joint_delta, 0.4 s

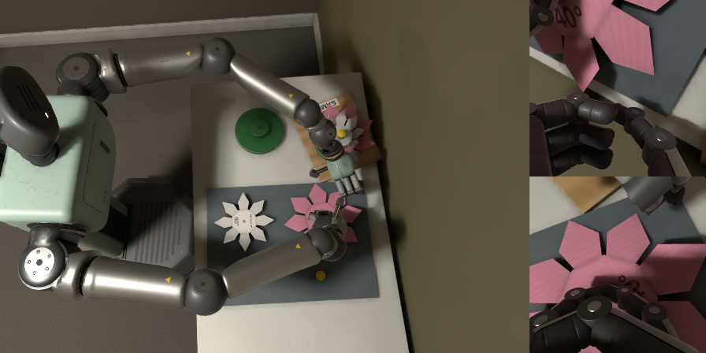R joints 93 13 -107 46 -53 34 148, 739 -46 36, 12 51 -85, 97 -23 -1, 0, tips 0 -20 137, 23 -40 43, 0 -11 142, -23 -40 40. L joints 89 19 -100 56 -35 8 48, 819 35 57, 51 -49 -70, 7 84 -54, 0, tips 0 0 145, 23 -11 108, 0 -11 108, -23 -11 108. Torso joints 600. Base. Camera 553 -329 1291, -1 31 -95, 100 2 0

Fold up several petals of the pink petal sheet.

R497499498498501499499500t500517496i500528479m500512380r500531479 L513547510571394487630500t500501500i500500499m500499501r500500500
